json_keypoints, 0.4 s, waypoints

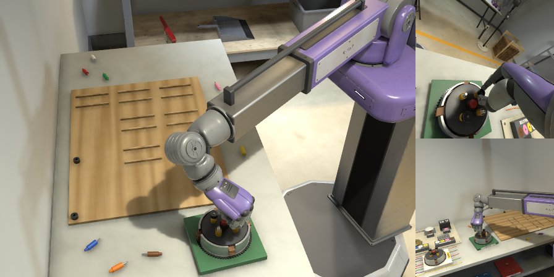R 627 296 953, 0 -1 -100, -68 73 0, 0, tips 14 35 122, 17 61 122, 7 33 70, -8 29 64, -17 31 57. Base. Camera 997 916 1847, -32 -67 -67, -90 43 0
{"arm": {"points": [627.1, 296.8, 1073.2, 633.5, 288.7, 953.2, 619.8, 303.3, 953.2], "thumb": [13.6, 34.9, 121.9], "index": [16.7, 60.6, 122.0], "middle": [7.0, 32.7, 70.3], "ring": [-7.6, 28.9, 64.3], "little": [-17.0, 30.6, 56.6]}, "base": [0.0, 0.0, 0.000]}

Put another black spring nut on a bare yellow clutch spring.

{"arm": {"points": [626.7, 296.2, 1071.1, 624.3, 285.6, 951.2, 628.5, 305.2, 951.1], "thumb": [18.5, 52.7, 115.0], "index": [19.0, 43.1, 116.0], "middle": [7.0, 32.2, 69.7], "ring": [-7.7, 29.1, 63.2], "little": [-16.3, 30.6, 57.3]}, "base": [0.0, 0.1, 0.000]}
